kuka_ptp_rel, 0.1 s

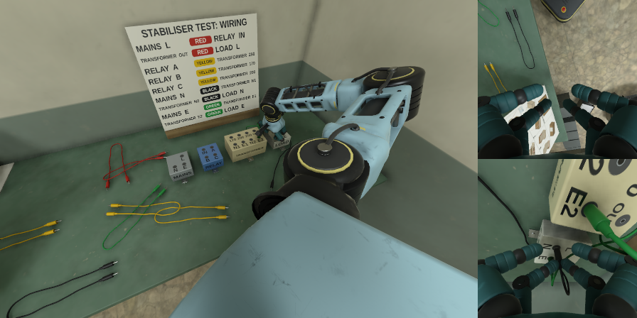R joints 75 108 -102 102 64 -63 21, 281 -644 81, 0 -38 -93, 96 -25 10, 33, tips 19 -24 109, 19 24 109, -19 12 129, -19 -5 126. L joints 132 62 -118 97 110 -98 -16, 458 334 331, 0 0 -100, -67 74 0, 32, tips 19 24 109, 19 -24 109, -19 -17 131, -19 16 131. Torso joints 771. Base. Head -57 50. Camera 92 -62 617, 35 -54 -77, -84 -54 0

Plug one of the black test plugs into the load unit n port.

R: PTP_REL {A1 -0.16, A2 0.02, A3 -0.30, A4 0.01, A5 -0.12, A6 0.43, A7 0.19}
L: GRIP(31.9)
